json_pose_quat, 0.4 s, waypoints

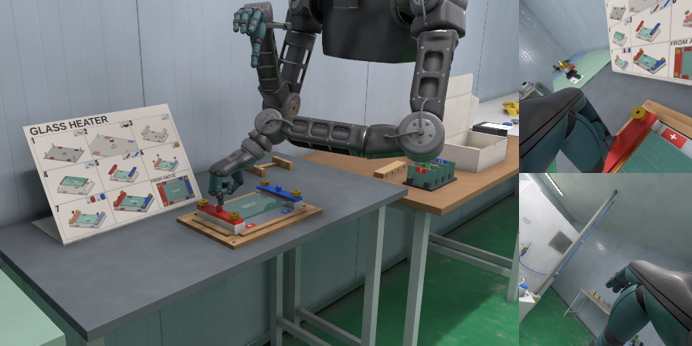R 420 42 449, 46 54 -70, 44 54 71, 96, tips 15 -12 123, 21 106 124, 4 106 125, -13 107 122. L 504 32 79, 14 -2 -99, -98 10 -14, 0, tips 21 -44 80, 18 -46 124, 6 -44 74, -10 -40 66. Base. Camera 1048 1102 546, -50 -81 -31, -85 52 0
{"right": {"position": [0.420, 0.042, 0.449], "rotation": [0.136, 0.312, 0.868, 0.361], "gripper": 0.096, "thumb": [0.015, -0.012, 0.123], "index": [0.021, 0.106, 0.124], "middle": [0.004, 0.106, 0.125], "ring": [-0.013, 0.107, 0.122]}, "left": {"position": [0.504, 0.032, 0.079], "rotation": [0.047, -0.669, 0.740, -0.055], "gripper": 0.000, "thumb": [0.021, -0.044, 0.080], "index": [0.018, -0.046, 0.124], "middle": [0.006, -0.044, 0.074], "ring": [-0.010, -0.040, 0.066]}, "base": [0.000, 0.000, 0.000]}

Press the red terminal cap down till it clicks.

{"right": {"position": [0.420, 0.041, 0.449]}, "left": {"position": [0.499, 0.032, 0.057], "rotation": [0.046, -0.669, 0.740, -0.052], "thumb": [0.022, -0.045, 0.080], "index": [0.017, -0.049, 0.125], "middle": [0.006, -0.043, 0.074]}}
